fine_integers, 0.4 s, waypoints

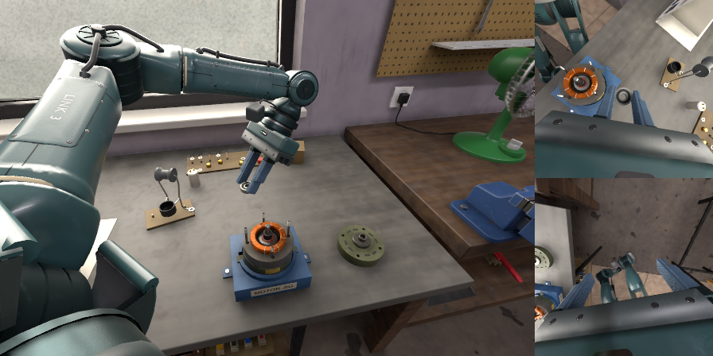R 351 -261 233, 1 0 -100, -37 -93 0, 110. L 397 293 165, -55 19 -81, 33 94 0, 28. Base. Camera 101 48 473, 66 44 -61, 55 -83 0
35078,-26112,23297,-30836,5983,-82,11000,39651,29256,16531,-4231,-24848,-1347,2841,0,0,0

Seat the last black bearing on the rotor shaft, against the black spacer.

35097,-26101,23297,-30830,5982,-92,11000,37464,21152,18646,-52,-25133,31,0,6,-4,-2
